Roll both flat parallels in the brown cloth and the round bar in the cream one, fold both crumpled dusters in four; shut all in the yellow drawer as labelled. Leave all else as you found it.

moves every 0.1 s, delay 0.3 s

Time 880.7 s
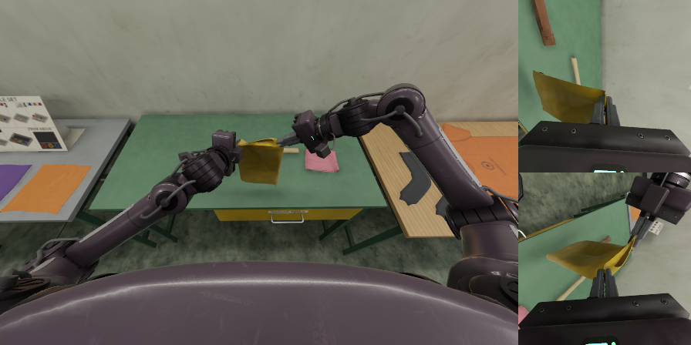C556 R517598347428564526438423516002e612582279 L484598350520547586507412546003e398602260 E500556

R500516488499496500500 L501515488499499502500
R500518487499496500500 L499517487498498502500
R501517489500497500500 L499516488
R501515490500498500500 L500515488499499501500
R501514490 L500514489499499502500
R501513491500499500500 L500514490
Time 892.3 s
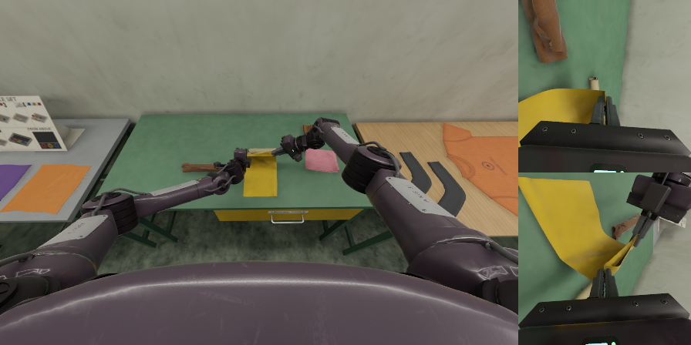C556 R518661390426565518437424515002e562578307 L485661390513550586507413549003e417597287 E500556

R500508495500500499500 L499509499499500500500
R501509490e506506497 L499509494498500500500
R501510485500500499500e516503498 L499509488497500500500
R502510482500500499500e520501498 L500510484496500501500
R502510480499500498500e520501497 L500511483496500501500
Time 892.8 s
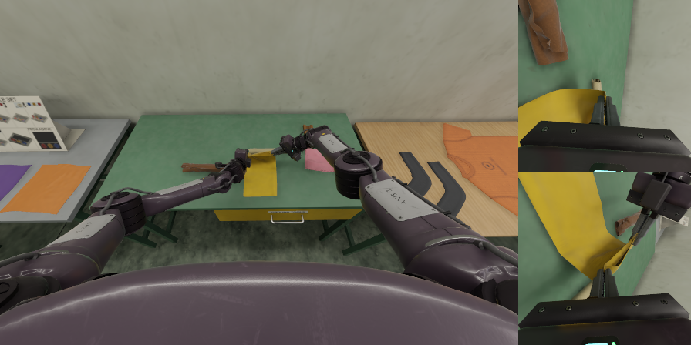C556 R518667392426565518437424515002e560582306 L485666391513552585507414551003e419598287 E500556

R502510479499499498500e518502496 L500511483496500501500
R501509480500499498500 L500510484496500501500
R501508482500499498500 L500509485496500501500
R501508482499499498500 L500509485496501500500
R501509482499499498500 L499508485496500500500
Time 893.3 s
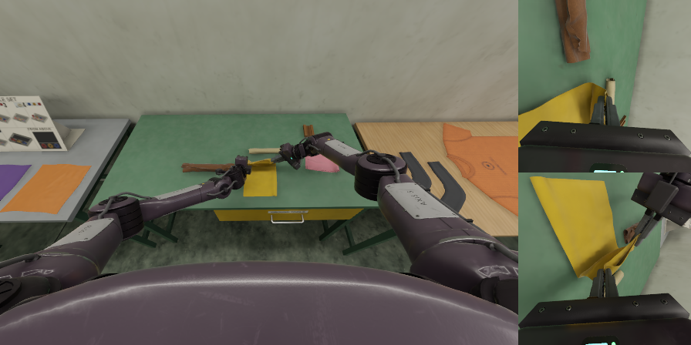C556 R517672384428567517435426515002e573582305 L484672383512558581509418557003e417600285 E500556

R501508482500499498500 L499508485496500501500
R501507482500499498500 L500507485496500501500
R501506483500499498500 L500506485496500501500
R501505484500499498500 L500506485496500501500
R500504484500499498500 L500505485497500500500
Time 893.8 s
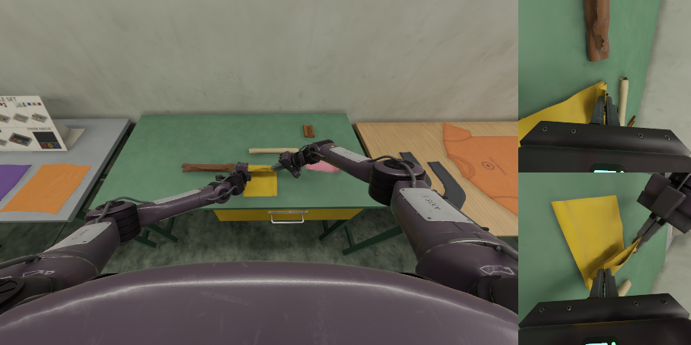C556 R518678375430570514432428514002e580584302 L485678375511565575510424564003e416601282 E500556

R500504484500499499500 L499503486498500500500
R500503485500498499500 L499503486497500500500
R500502485 L500503486497500500500
R501503486499499498500 L500503486498500501500
R501503486 L500503486498500501500
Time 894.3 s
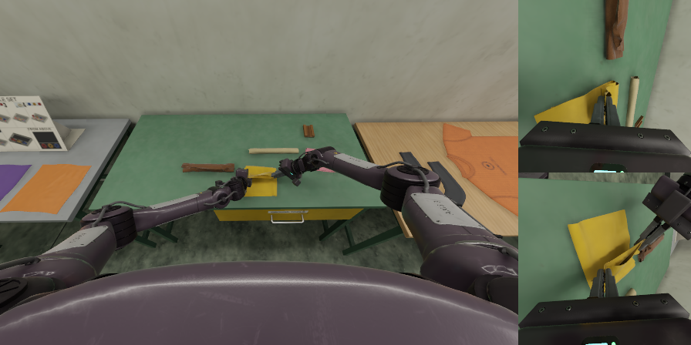C556 R518680368431571513430430512002e586585299 L485680368511569572510427568003e414602280 E500556

R501502485500499499500 L499502487498500500500
R500501485500498499500e505497499 L500501487498500500500
R500501486500498498500 L499501487
R501501487 L500501487498501500500
R500501486500499498500 L500501488
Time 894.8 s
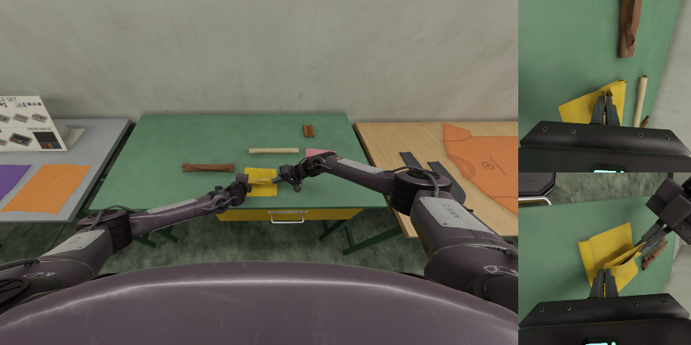C556 R518682360433573510428432511002e591584296 L485682360510572569511430571003e412602278 E500556

R500501486500498498500 L499501488498500501500
R500501486500498498500 L499501488e499498500
R501500486 L500501489499500500500
R501499491500499499500 L500500492
hold
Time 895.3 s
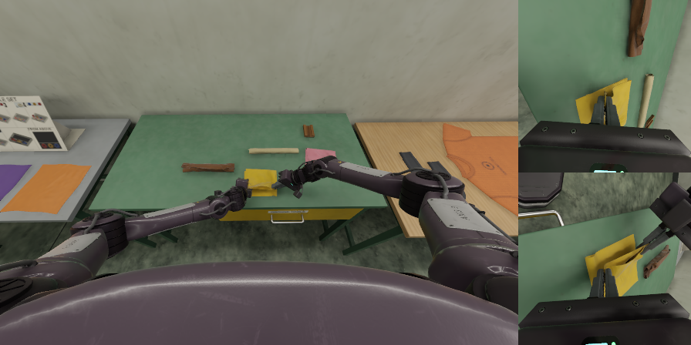C556 R518683353434575509426434509002e595584295 L485683355510574567512432573003e410602276 E500556

hold
hold
hold
hold
R500499498
